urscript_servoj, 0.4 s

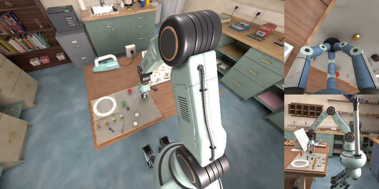R joints 2 25 111 0 34 -100, 434 -13 54, 0 0 -100, -15 99 0, 8, tips 0 -12 146, 12 7 147, -10 5 147. Torso joints 222. Base. Head -24 55. Camera 41 181 679, 52 -23 -82, -41 -91 0
servoj([0.0271, 0.4362, 1.9412, 0.0044, 0.5900, -1.7519])
rq_move(241)
set_thumb([0.000, -0.012, 0.146])
set_index([0.012, 0.007, 0.147])
set_middle([-0.010, 0.005, 0.147])
set_torso([0.222])
set_base([0.000, 0.000, 0.0000])
set_head([-0.4200, 0.9597])

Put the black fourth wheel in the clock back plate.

servoj([0.0924, 0.3322, 1.9251, 0.0211, 0.7097, -1.7878])
rq_move(255)
set_thumb([0.000, -0.006, 0.143])
set_index([0.004, 0.002, 0.141])
set_middle([-0.002, 0.001, 0.143])
set_head([-0.4180, 0.9584])
